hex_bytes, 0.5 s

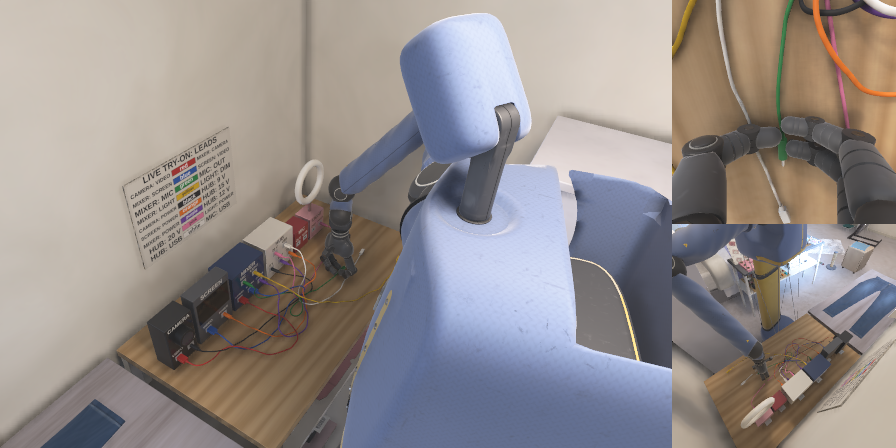R 60 1232 1298, 1 100 1, -74 1 67, 2, tips 0 -15 158, 15 6 159, -15 13 159. Base. Camera 1234, 3 61 79, 100 -4 0

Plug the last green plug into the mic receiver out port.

7FF7F8705800800800FFE8007EA80C80080080080080880E800800800
